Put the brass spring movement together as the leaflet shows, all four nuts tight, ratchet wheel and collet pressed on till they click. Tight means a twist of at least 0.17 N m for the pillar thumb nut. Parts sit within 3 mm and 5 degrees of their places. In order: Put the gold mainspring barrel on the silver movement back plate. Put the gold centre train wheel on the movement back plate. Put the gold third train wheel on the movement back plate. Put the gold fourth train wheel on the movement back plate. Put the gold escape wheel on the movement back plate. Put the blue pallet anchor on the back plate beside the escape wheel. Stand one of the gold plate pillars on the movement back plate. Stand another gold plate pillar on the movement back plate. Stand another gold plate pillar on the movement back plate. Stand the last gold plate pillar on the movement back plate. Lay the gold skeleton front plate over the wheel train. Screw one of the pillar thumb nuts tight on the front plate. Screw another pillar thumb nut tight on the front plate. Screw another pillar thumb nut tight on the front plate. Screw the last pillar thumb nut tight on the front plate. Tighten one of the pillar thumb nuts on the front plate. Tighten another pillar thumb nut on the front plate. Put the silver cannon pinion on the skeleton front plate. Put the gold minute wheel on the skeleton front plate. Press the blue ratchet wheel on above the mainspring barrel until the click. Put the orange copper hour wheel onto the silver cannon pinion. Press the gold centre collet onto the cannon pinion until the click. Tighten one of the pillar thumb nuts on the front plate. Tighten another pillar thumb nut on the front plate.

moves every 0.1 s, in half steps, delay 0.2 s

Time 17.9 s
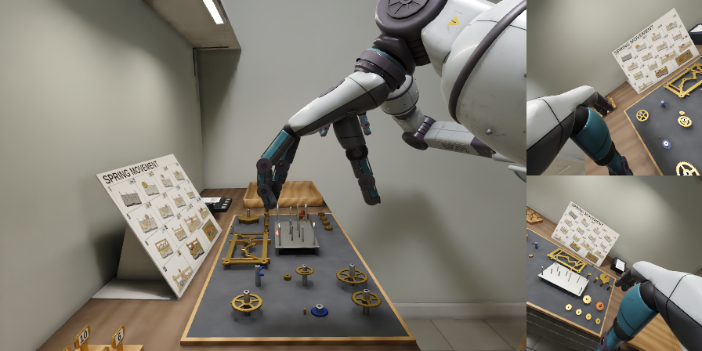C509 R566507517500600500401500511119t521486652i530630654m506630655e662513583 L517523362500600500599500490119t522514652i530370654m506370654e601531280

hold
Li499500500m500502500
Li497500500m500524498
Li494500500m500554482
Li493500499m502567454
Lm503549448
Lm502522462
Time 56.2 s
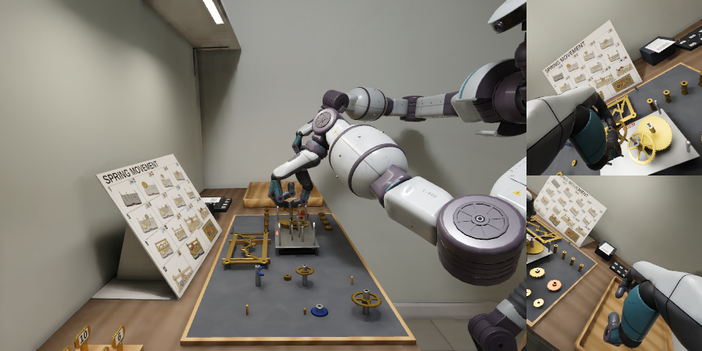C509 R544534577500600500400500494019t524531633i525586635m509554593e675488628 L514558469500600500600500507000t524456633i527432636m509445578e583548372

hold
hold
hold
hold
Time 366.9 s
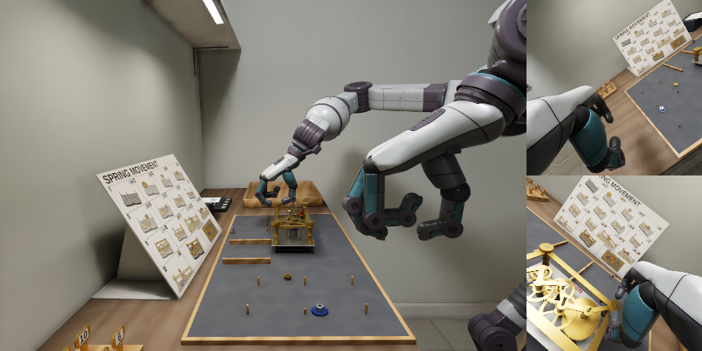C509 R507565502501600501401501484015t524533633i526583635m509555593e600474593 L538534343500600500599500488018t525469633i525415636m509445592e665485284

hold
hold
hold
hold
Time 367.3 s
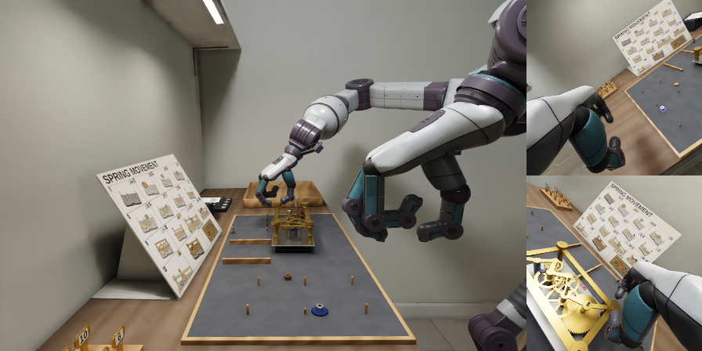C509 R506564502500600500404500472015t524533633i526583635m509555593e601472594 L538535342500600500599500488018t525469633i525415636m509445592e665485284

hold
R500504500t500501500i500498500
R502508500t500504500i500496500
Ri500496500
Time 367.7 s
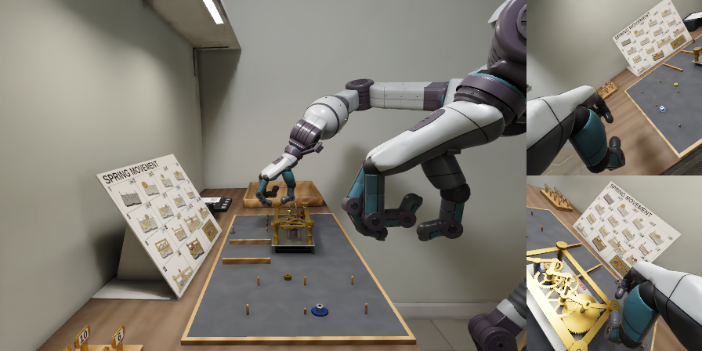C509 R506564502500600500404500472015t524533633i526583635m509555593e601472594 L538535342500600500599500488018t525469633i525415636m509445592e665485284

Ri500496500
Rt500498500i500496500
Ri500498500
Rt501506498i501494497m500500498
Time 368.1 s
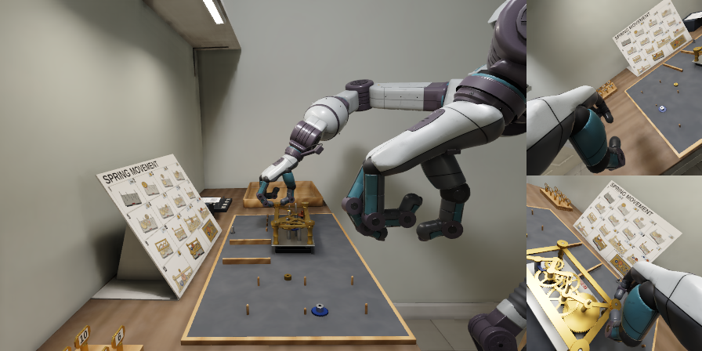C509 R506565502500600500404500472010t524536633i526579635m509555593e601473594 L538535342500600500599500488018t525469633i525415636m509445592e665485284

Rt502515494i503487493m500499496
Rt503521491i504481489
Ri503482491m500500496
Rt502519492i503481491m500500496
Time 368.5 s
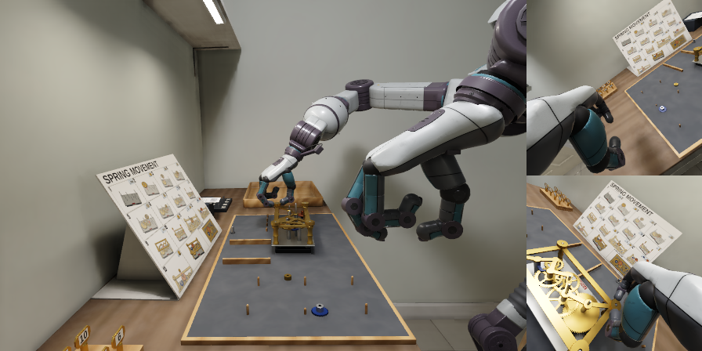C509 R506565502500600500404500472007t524538632i527577634m509554590e601473594 L538535342500600500599500488018t525469633i525415636m509445592e665485284

Rm500500496
Rm500500496
Rt503519491i504481490m500500496
hold
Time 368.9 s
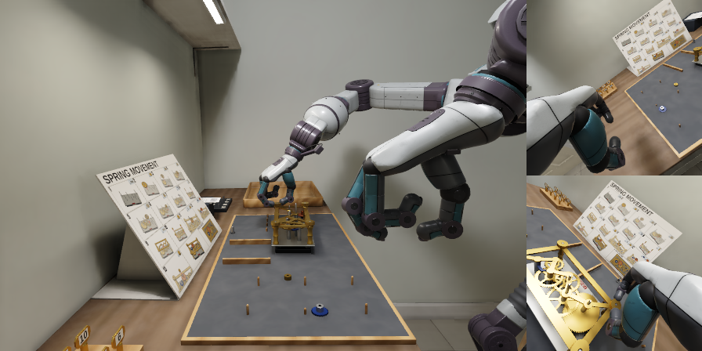C509 R506565502500600500404500472006t523539632i527576635m509554586e601473594 L538535342500600500599500488018t525469633i525415636m509445592e665485284

Rm500500496
R500500500500504500500
R502500500500522500500
R502500500500542500500t506519491m500502498e486500486
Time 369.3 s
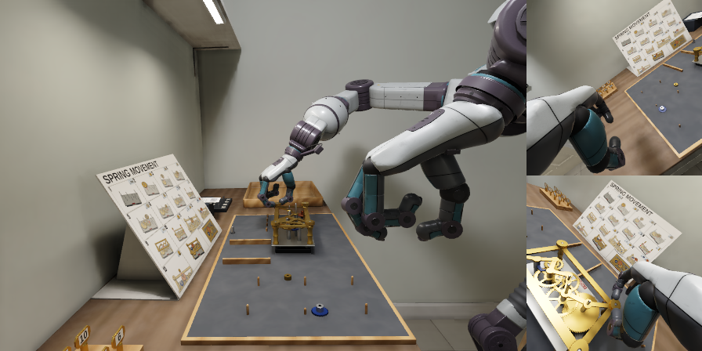C509 R506565502500600500404500472005t522539632i533575635m509554581e601473594 L538535343500600500599500488018t525469633i525415636m509445592e665485284

R502500498502552500500
R502500498502554500500
R502500498502536500500
R500500498502514500500t508519491i497482489
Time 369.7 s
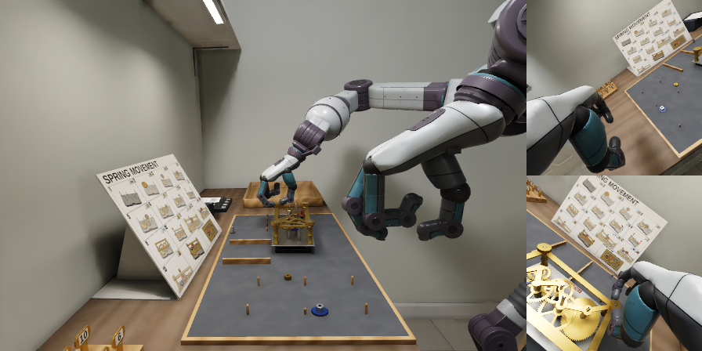C509 R507565502500600500400500503005t521540632i533575635m509556579e597474591 L538535342500600500599500488018t525469633i525415636m509445592e665485284

hold
hold
R502500500500538500500i503482490
R502500500500572500500e459504453
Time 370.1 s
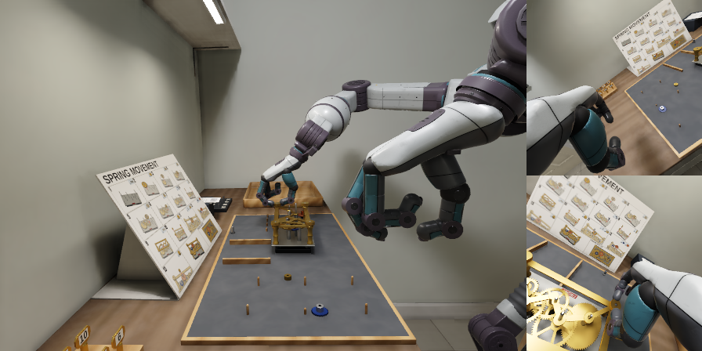C509 R507565502500600500401500514007t524539632i527576635m509556578e596474589 L538535342500600500599500488018t525469633i525415636m509445592e665485284

R501500496502554500500
R499500496
Rt507519491i497481489
hold
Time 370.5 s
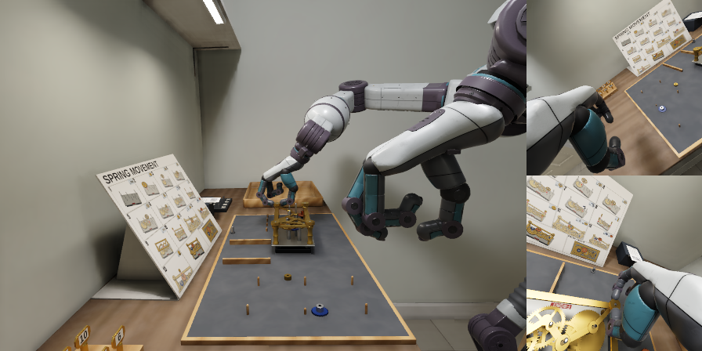C509 R507565502500600499411501546006t522539632i533575635m509556578e591475583 L538535342500600500599500488018t525469633i525415636m509445592e665485284

Rt506515493i496483490
Rt502505498i496493496
Rt499500500i499500500
R500500498t499500500i503500500
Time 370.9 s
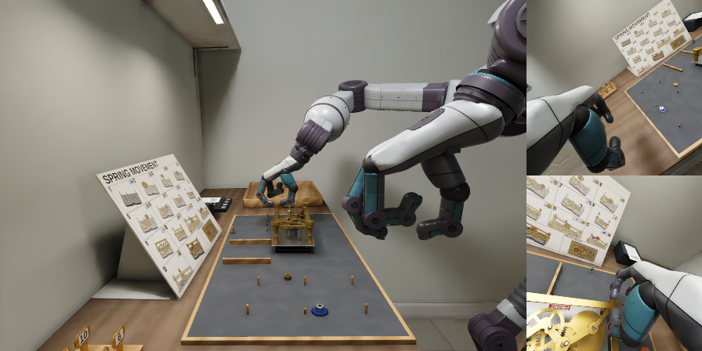C509 R507565502500600500411500546006t523539632i532575635m509556578e590474583 L538534343500600500599500488018t525469633i525415636m509445592e665485284

Ri501501500
Rt501499500i500501500
Rt501497500i499504500m500499503
Rt502494500i497507500m500499506
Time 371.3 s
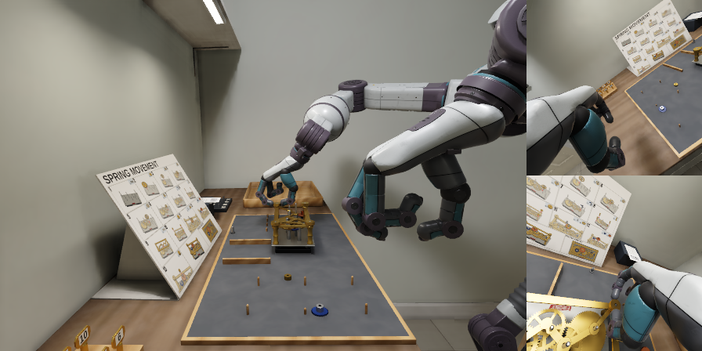C509 R507565502500600500411500546009t521537633i534577635m509556578e590474583 L538535342500600500599500488018t525469633i525415636m509445592e665485284

R500500500500502500500t503494501i494506500m500500507
Rt502498501i494503500m500500507
R500500500t501501500m500500507
Rt500502500i498500500m500499506
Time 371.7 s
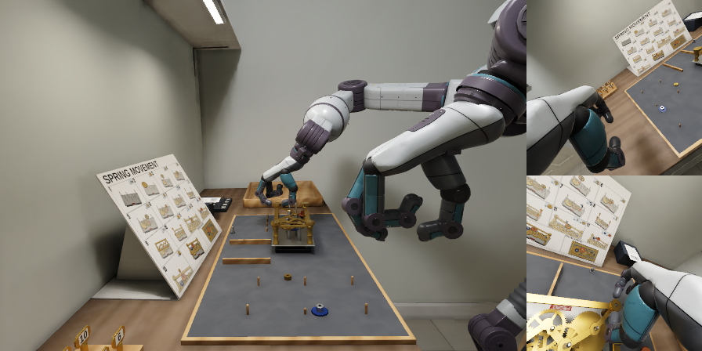C509 R507565502500600500412500547018t524531633i528584635m509555586e590474582 L538535342500600500599500488018t525469633i525415636m509445592e665485284

Rm500499505
Ri499500500
hold
hold
